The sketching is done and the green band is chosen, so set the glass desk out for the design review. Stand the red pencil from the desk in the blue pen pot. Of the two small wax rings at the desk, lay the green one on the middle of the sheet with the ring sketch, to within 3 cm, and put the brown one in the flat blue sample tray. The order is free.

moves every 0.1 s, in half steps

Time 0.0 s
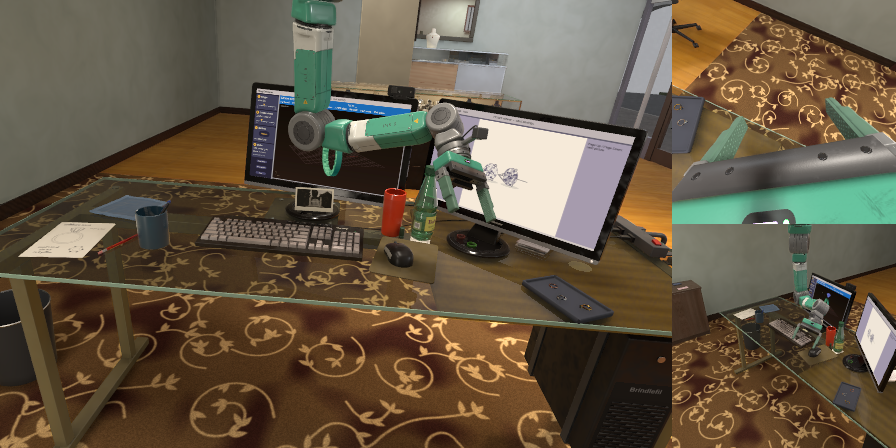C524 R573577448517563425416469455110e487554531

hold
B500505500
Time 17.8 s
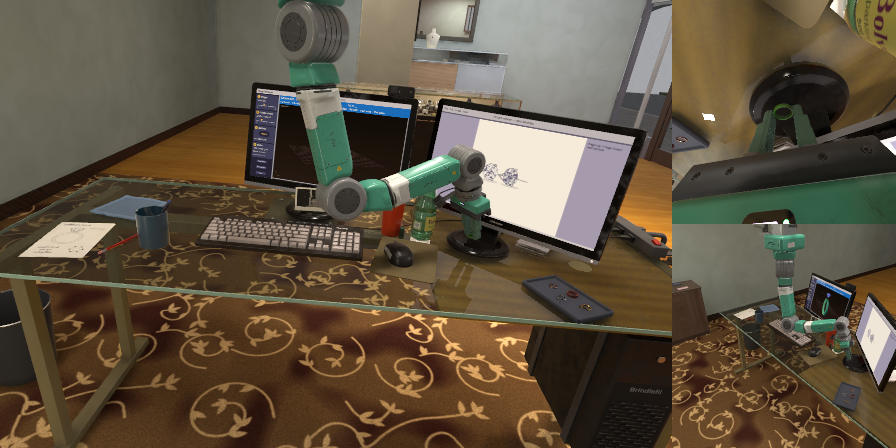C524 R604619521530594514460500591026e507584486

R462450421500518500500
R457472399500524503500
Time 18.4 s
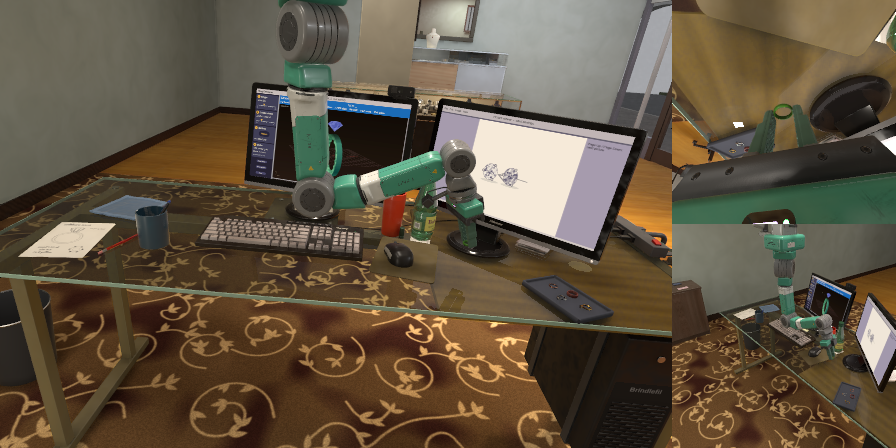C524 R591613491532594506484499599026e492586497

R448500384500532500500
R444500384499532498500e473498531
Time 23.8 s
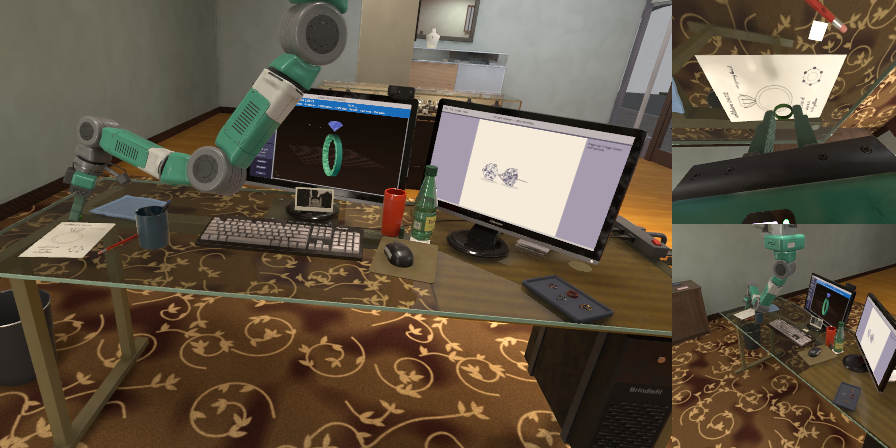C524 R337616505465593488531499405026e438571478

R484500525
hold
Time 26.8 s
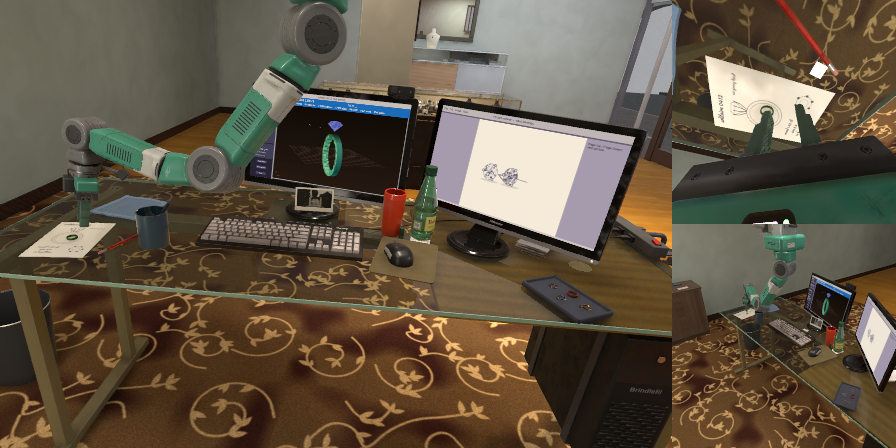C524 R345618501484599497557507418032e437571479

R537496479517468479500
R535496480518466481503
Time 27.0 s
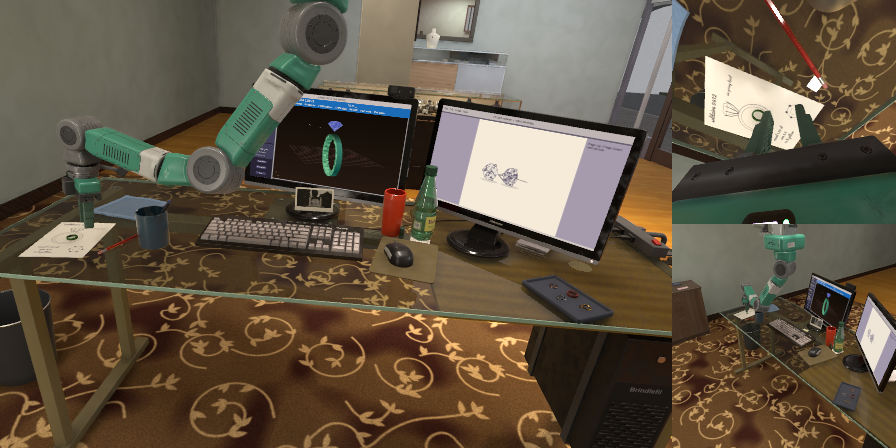C524 R349617498491600501566507426032e437571477

R537496482518466481500
R537496479517466479500
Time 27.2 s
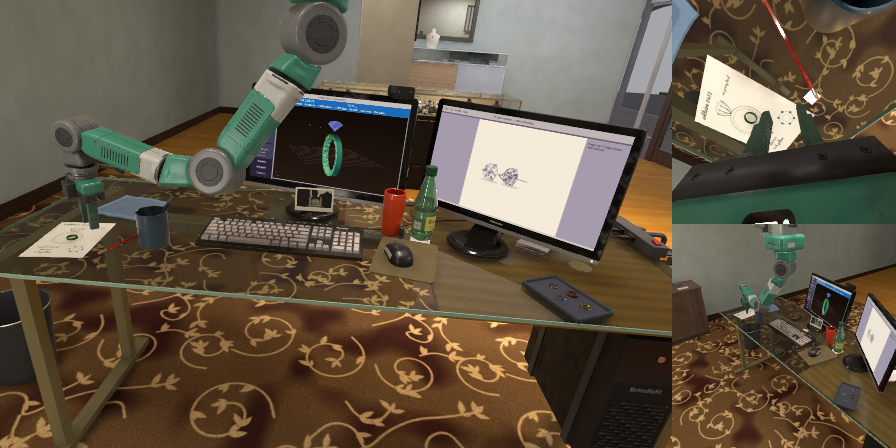C524 R352617497497600507575507434035e438571477

R537498482515468481500
R535502483517468482500
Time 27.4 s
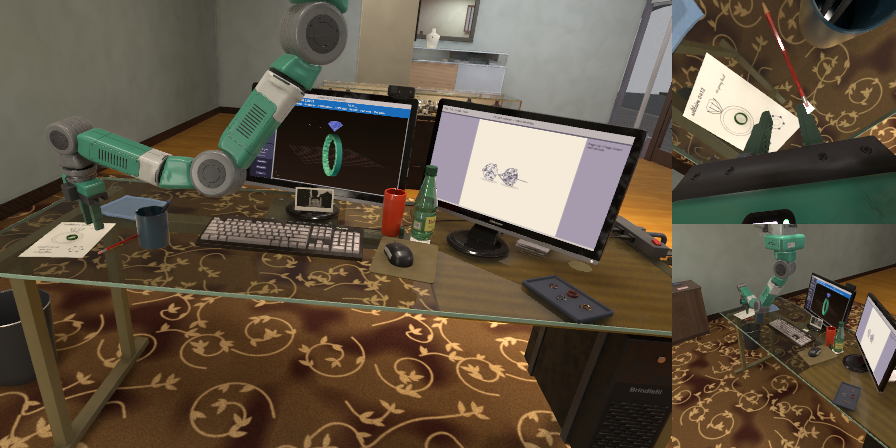C524 R356617494503599512582505444035e439572477

R537506486517470482500
R530514490513474485500
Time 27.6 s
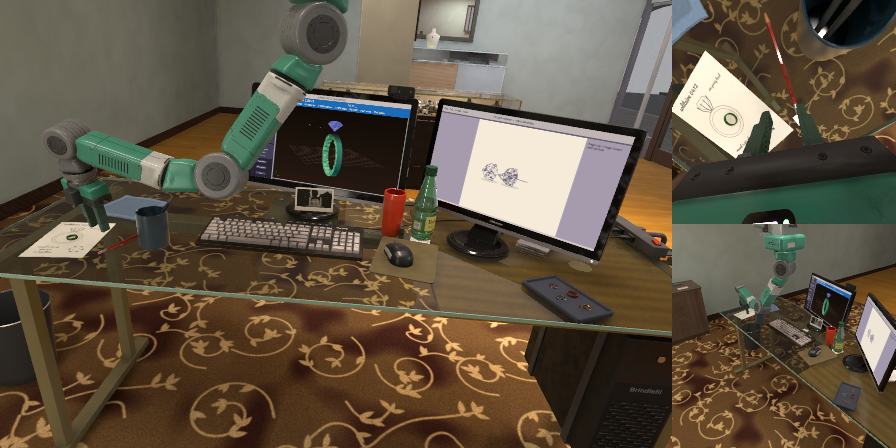C524 R360617493507598518588503453035e441573476

R522522496510482487500
R514520499505490494500
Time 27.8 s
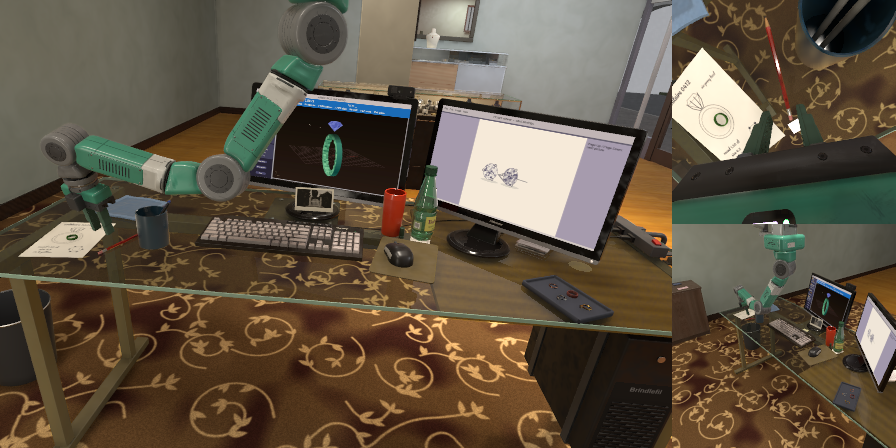C524 R362619493510597523591500459035e442573476

hold
R500500500500500500500
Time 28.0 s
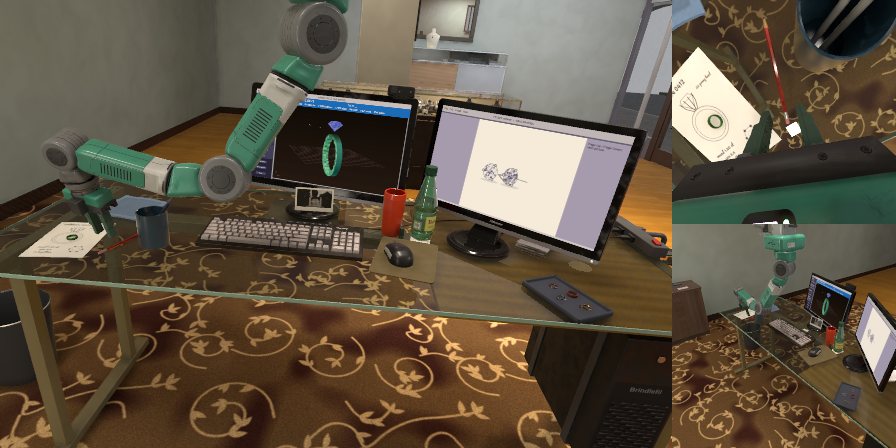C524 R363620492510597524592500461035e443574477

hold
hold
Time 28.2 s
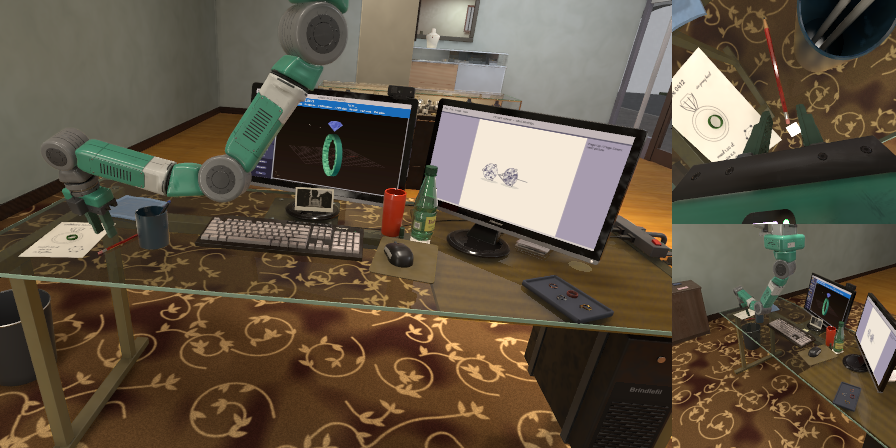C524 R363620492511597524592500461035e442573477

R501518504500500500491
R502536509500498500500
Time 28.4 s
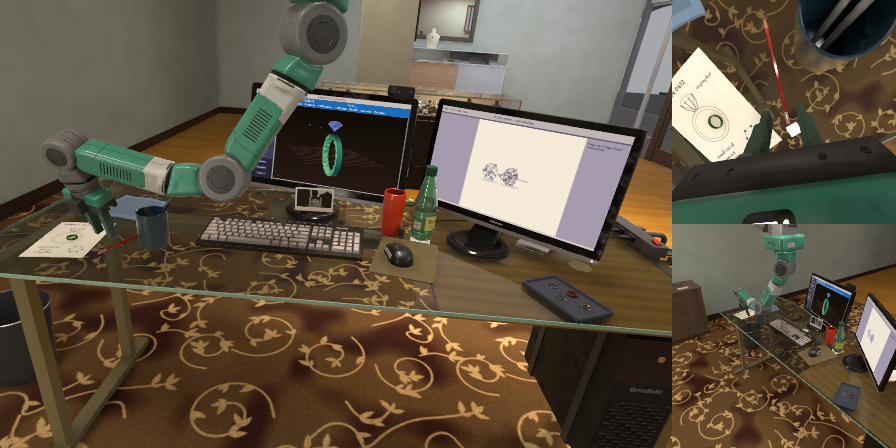C524 R363621493510597524592500461026e442574477

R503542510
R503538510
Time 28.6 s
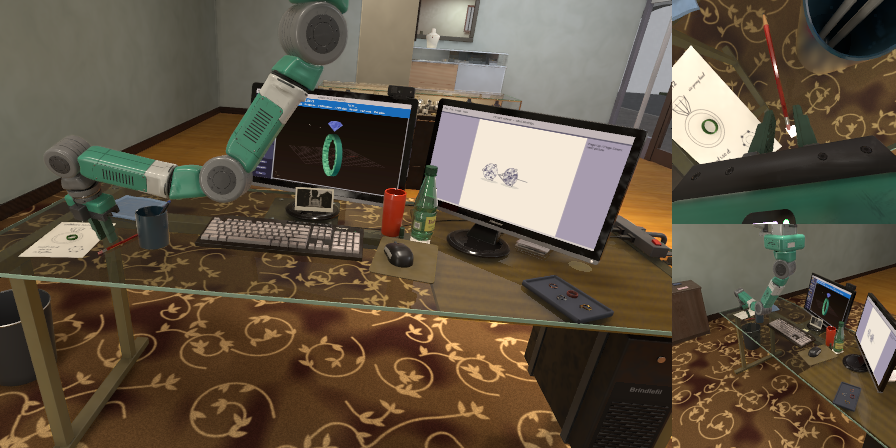C524 R363626494511597524592499462026e443574477

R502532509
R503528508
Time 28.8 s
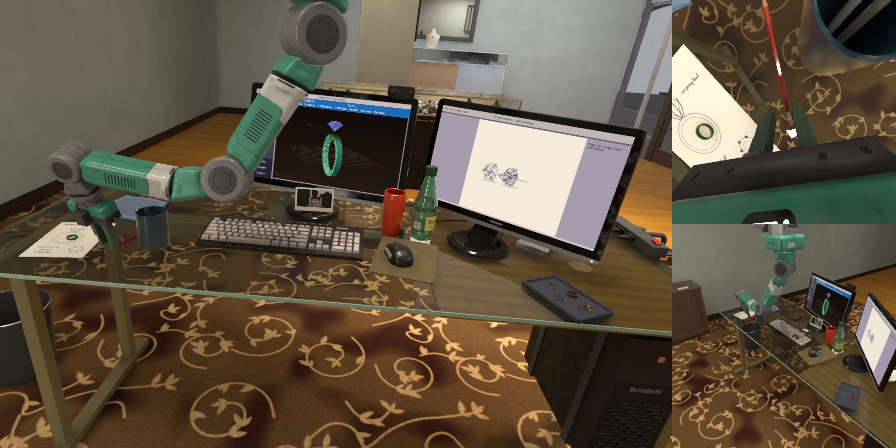C524 R363629495511597524592499462026e443574478

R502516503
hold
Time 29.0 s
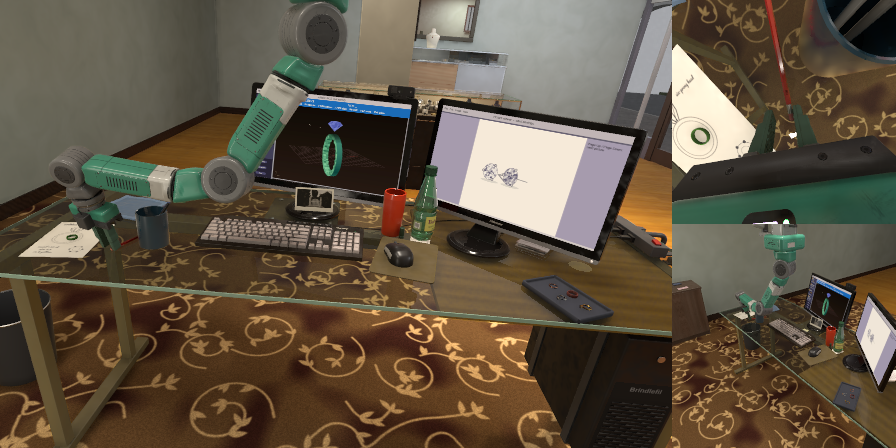C524 R363631495511597524592499462026e444575478

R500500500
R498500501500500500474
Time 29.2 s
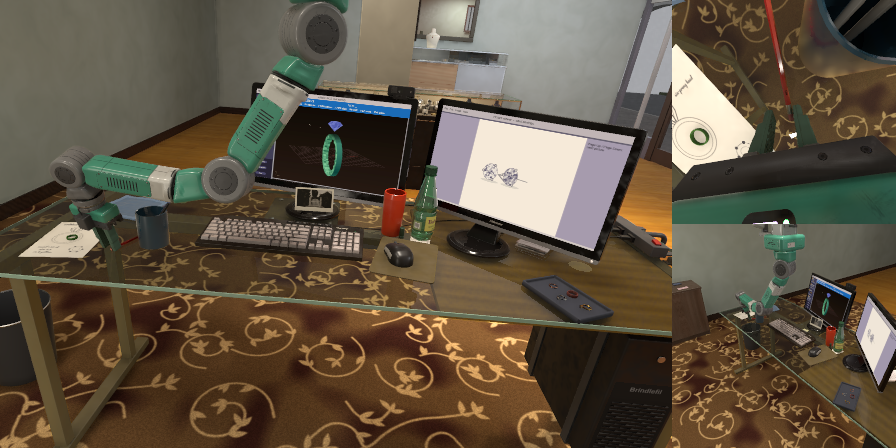C524 R363631495510597524592500462026e444575478

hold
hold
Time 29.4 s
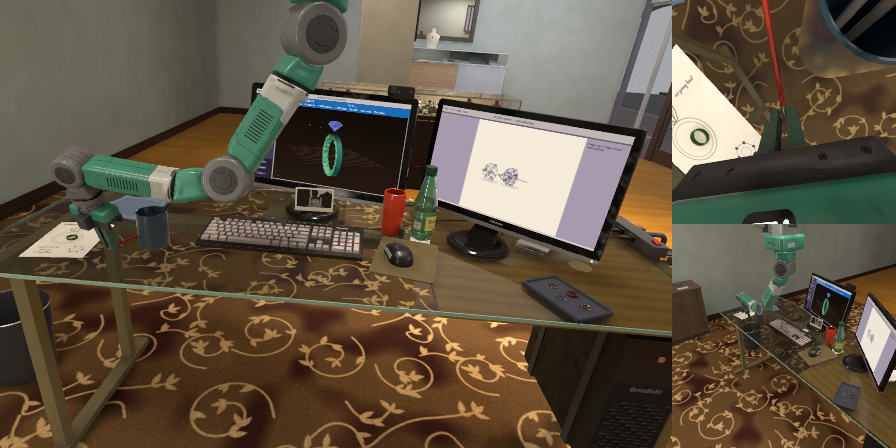C524 R363631495511597524592499461006e444575478

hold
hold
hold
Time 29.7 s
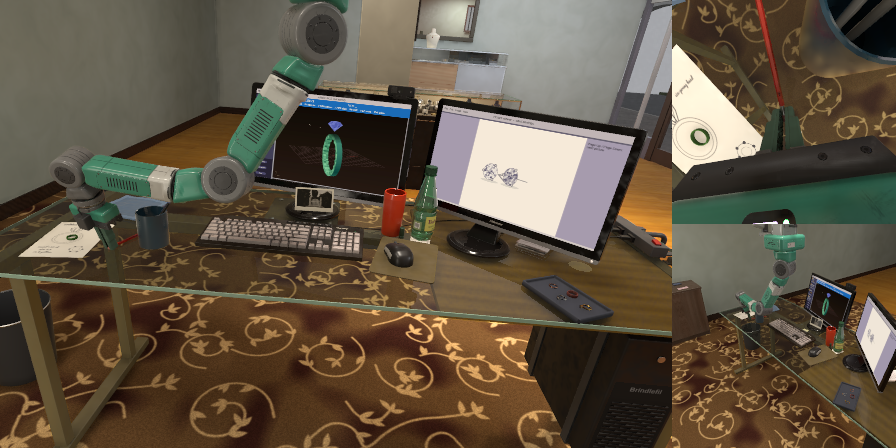C524 R363631495510597524592499461006e444575478

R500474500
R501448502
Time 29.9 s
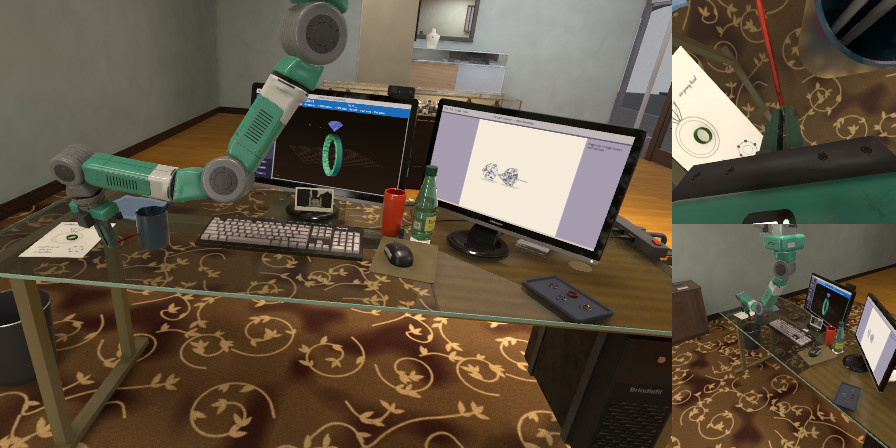C524 R363628495510597524592500461006e444575478

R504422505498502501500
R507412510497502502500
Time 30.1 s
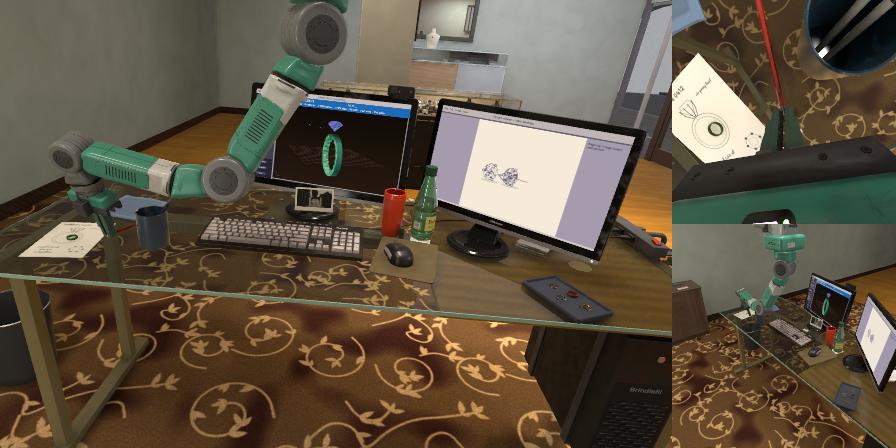C524 R364620496510597523592500461006e444575478

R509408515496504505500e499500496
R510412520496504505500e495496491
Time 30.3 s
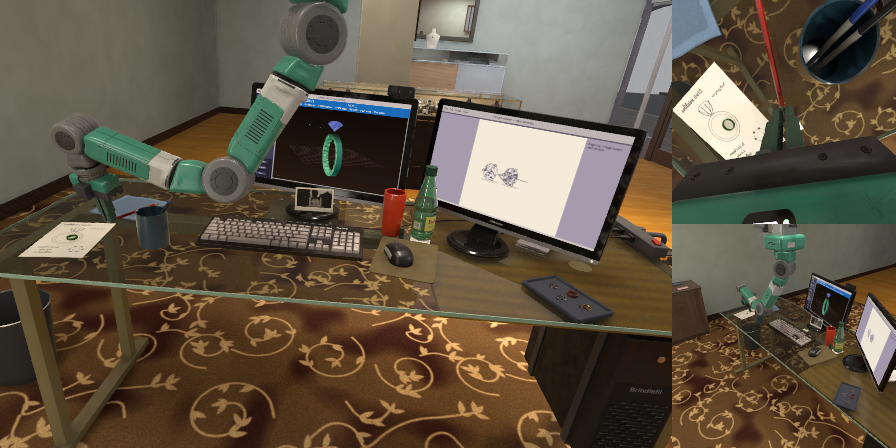C524 R365611497508597522592502460006e444575478

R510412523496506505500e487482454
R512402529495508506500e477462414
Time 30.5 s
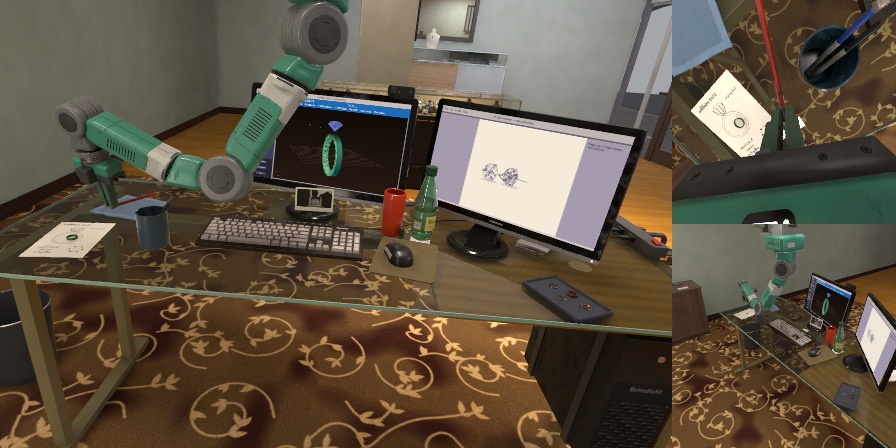C524 R365602500506598520591503458006e443574475

R518396529492508506500e468446393
R523396530494508505500e460436402
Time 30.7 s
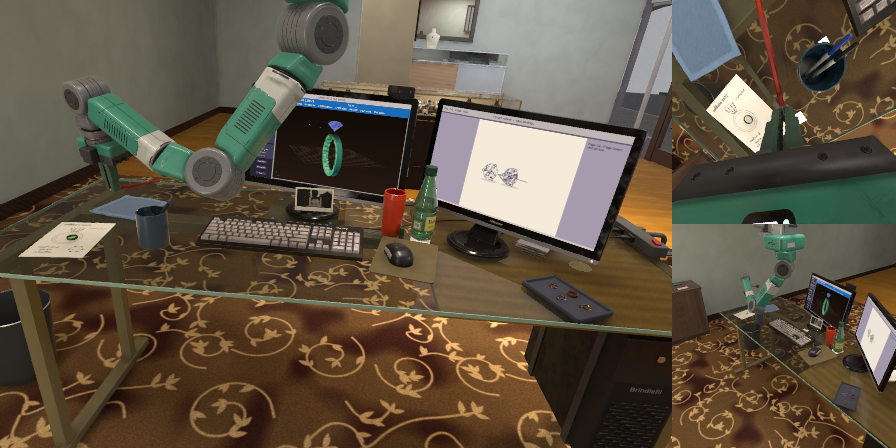C524 R367592503503599516589505456006e440569465

R523404530494508505500e457432422
R516422523495506504500e463440445
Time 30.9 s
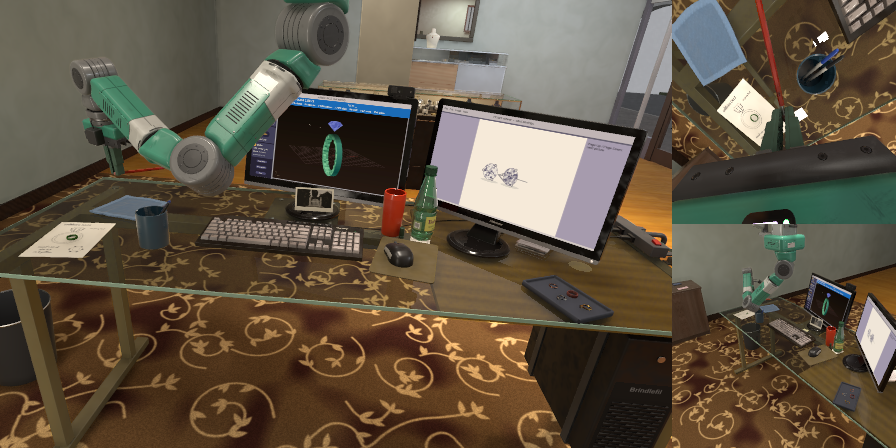C524 R369582506501599514588505453006e436562457

R509446515497504502500e473456468
R505474509e485478484
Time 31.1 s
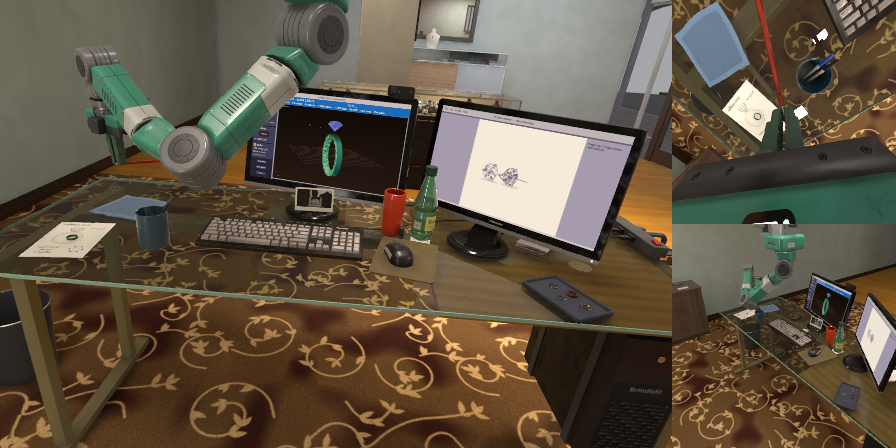C524 R370578507501599513588506452006e433558454

R502490503
hold
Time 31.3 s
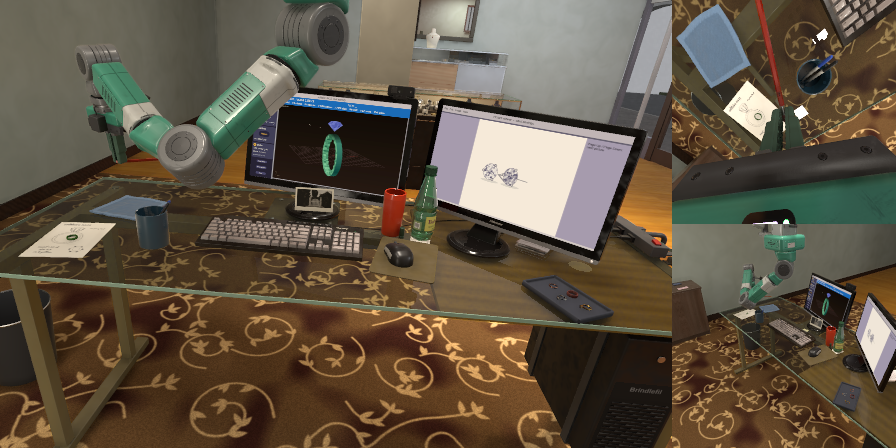C524 R370577507501599513588506452006e432557453

hold
R499496498493508508500e498486484
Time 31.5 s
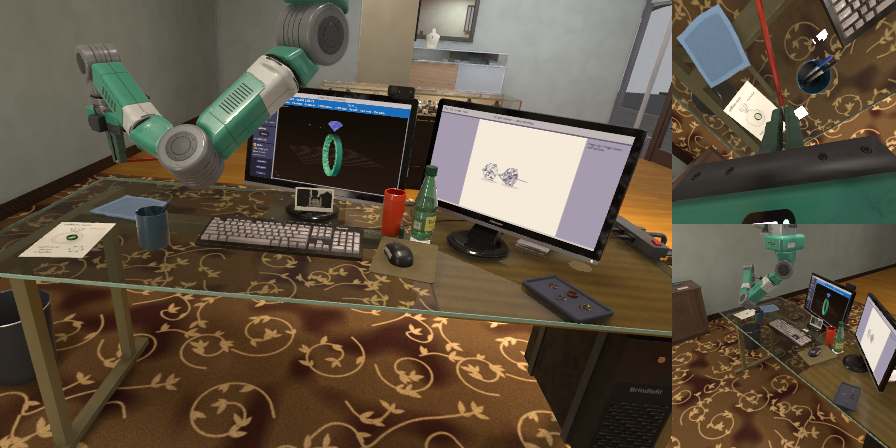C524 R370577507501599513587506452006e432557453

R499490498486516518500e494468466
R498486497480522523500e489452453
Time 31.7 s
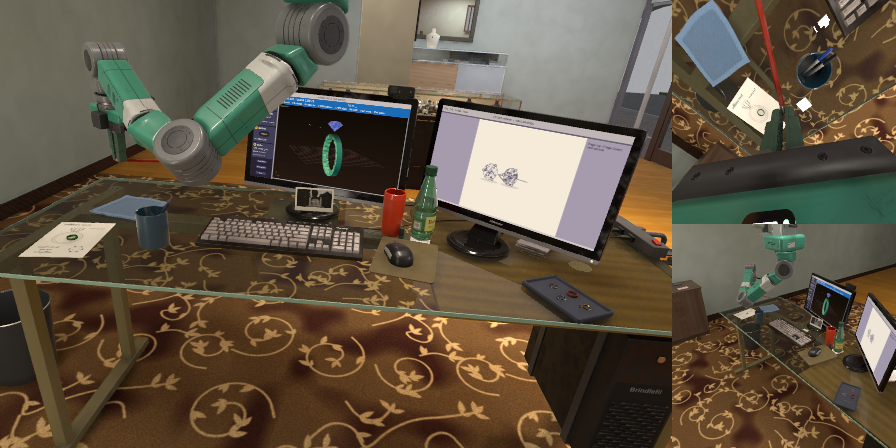C524 R370576507494600507584509446006e432554450

R498486497480522526500e487440450
R496486498478522527500e482430448
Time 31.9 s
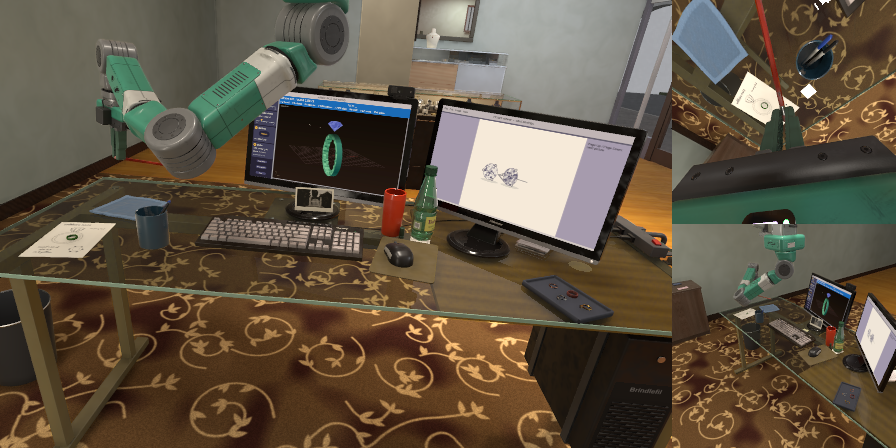C524 R370575507485599500578512439006e430548445

R498486497478522527500e482422451
R498486497478522524500e480418457
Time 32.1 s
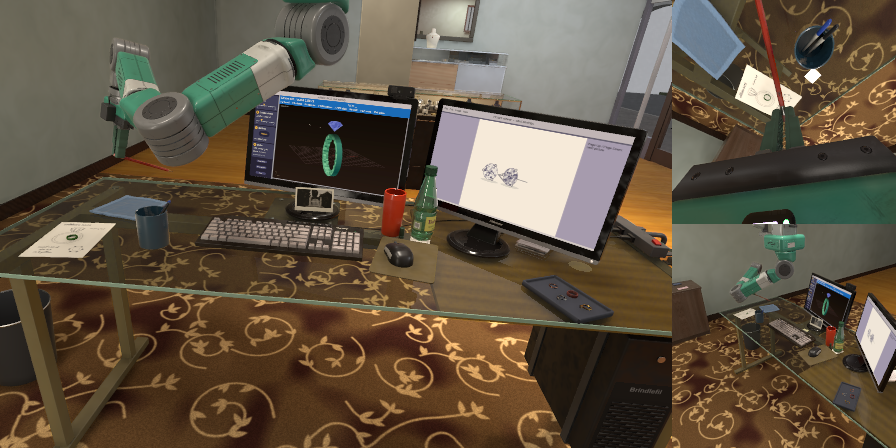C524 R370574507476597494572514432006e428541440

R496486498478524524500e483428468
R496486498478524524500e487450480
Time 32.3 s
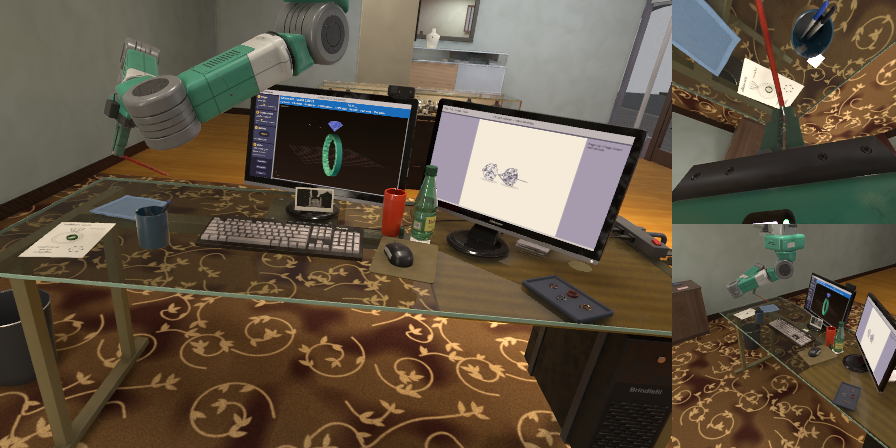C524 R369572506467594489565514425006e427533437

R497484500480522526500e493468488
R497484500478522527500
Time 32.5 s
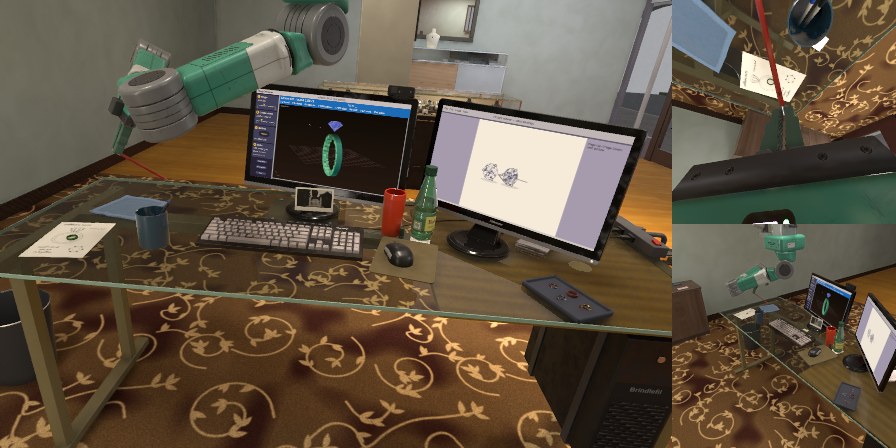C524 R369571506458590486558514420006e426530435

R496484501478522527500
R496484501477522526500
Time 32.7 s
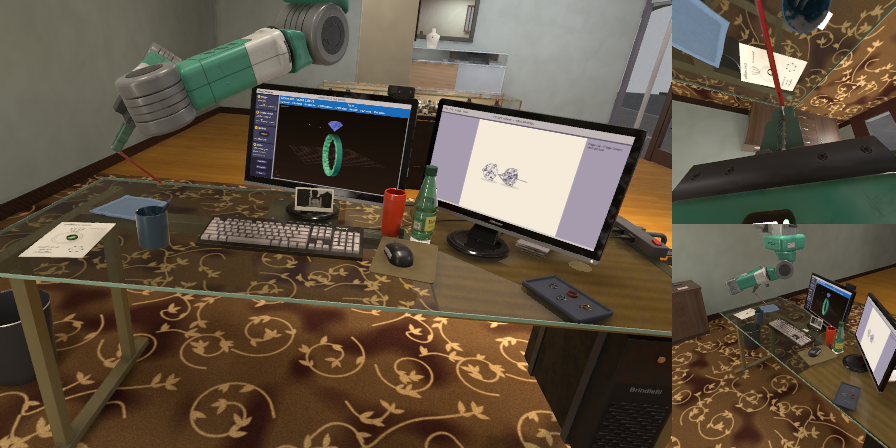C524 R368569506449584483550513414006e425527434

R496482501477522526500
R497482502478524527500
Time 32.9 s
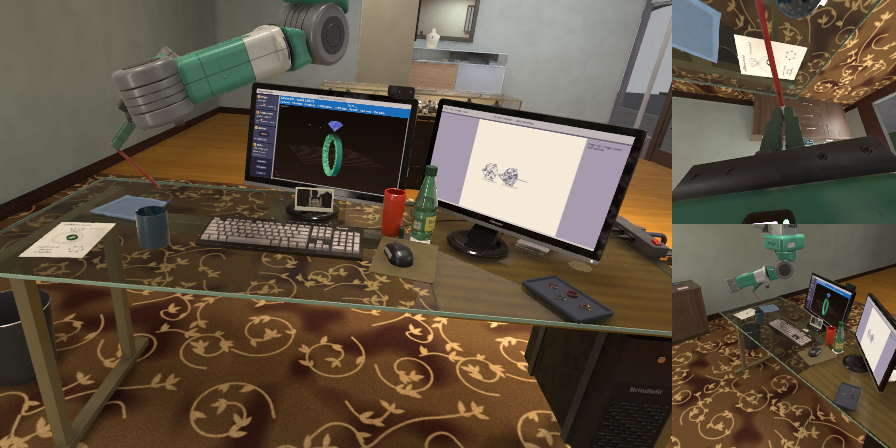C524 R368567506440578480542510410006e424525434

R498482501478524527500
R498482501480522526500e494464492
